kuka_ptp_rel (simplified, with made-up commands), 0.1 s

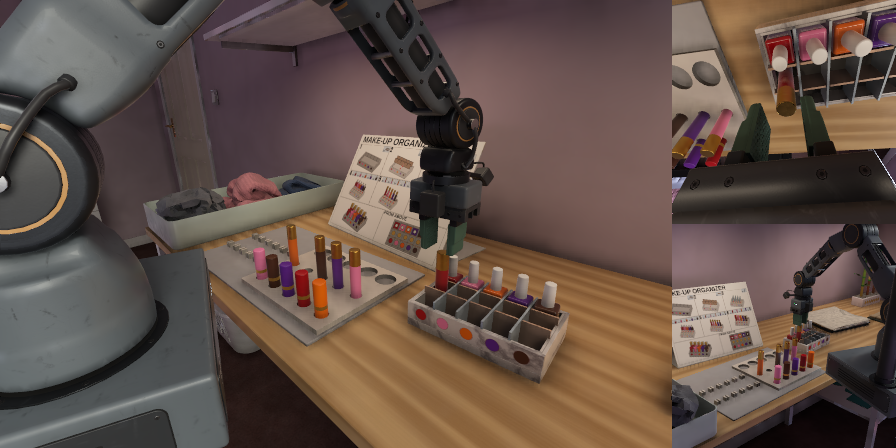R joints -8 40 96 0 44 -15, 545 72 135, 0 0 -100, 40 -92 0, 35. Torso joints 517. Base. Camera 196 -352 358, 34 88 -33, 93 -38 -5

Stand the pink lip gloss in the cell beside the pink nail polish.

PTP_REL {A1 -1.00, A2 -1.78, A3 2.15, A4 0.01, A5 -0.42, A6 -0.29}
